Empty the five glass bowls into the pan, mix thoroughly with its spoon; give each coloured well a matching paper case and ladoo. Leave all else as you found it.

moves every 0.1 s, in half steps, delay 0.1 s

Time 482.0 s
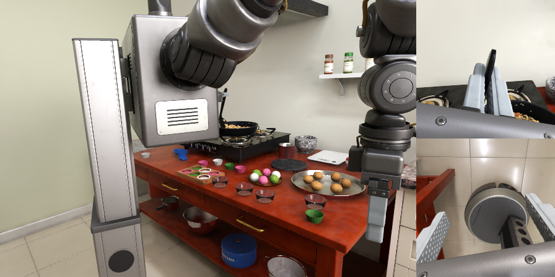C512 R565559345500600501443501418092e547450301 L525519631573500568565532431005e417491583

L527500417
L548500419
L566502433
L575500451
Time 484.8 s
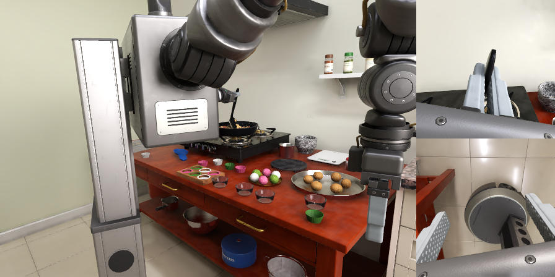C512 R566560345500600501443501418092e547450301 L544519631573500568565532431005e434493588

hold
hold
hold
hold
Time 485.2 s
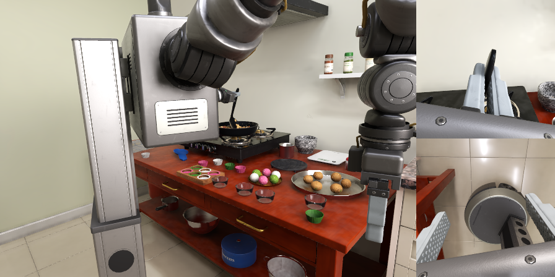C512 R566560345500600501443501418092e547450301 L544519631573500568565532431005e434493588

hold
hold
hold
hold
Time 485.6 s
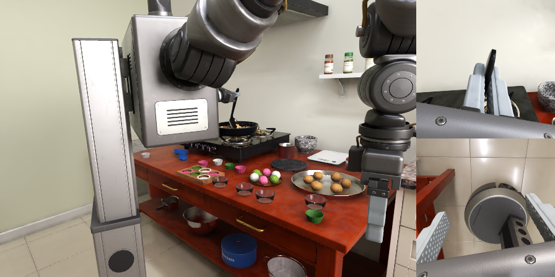C512 R566560345500600501443501418092e547450301 L544519631573500568565532431005e434493588

hold
hold
hold
hold
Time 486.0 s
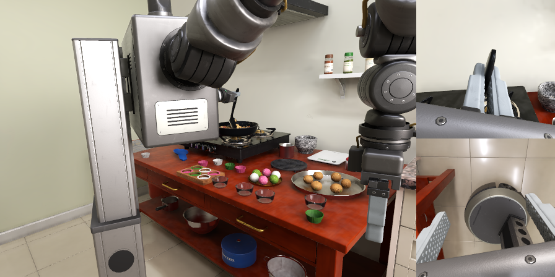C512 R566560345500600501443501418092e547450301 L544519631573500568565532431005e434493588

hold
hold
hold
hold
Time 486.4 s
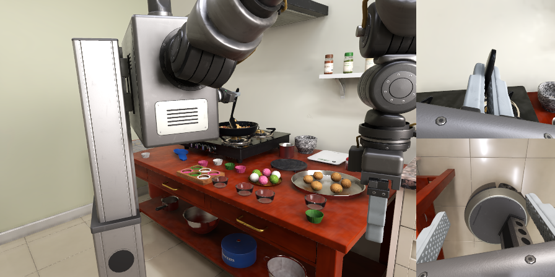C512 R566560345500600501443501418092e547450301 L544519631573500568565532431005e434493588

hold
hold
hold
hold
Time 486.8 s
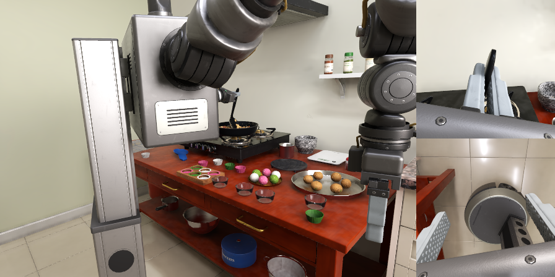C512 R566560345500600501443501418092e547450301 L544519631573500568565532431005e434493588

hold
hold
hold
hold
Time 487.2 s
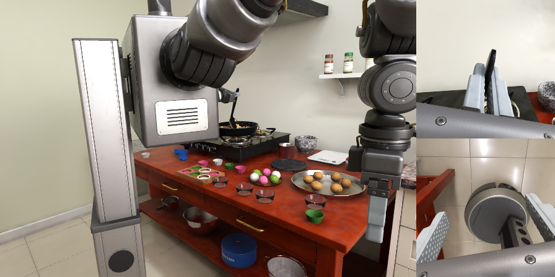C512 R566560345500600501443501418092e547450301 L544519631573500568565532431005e434493588

hold
hold
L475500494500498500500
L448498486
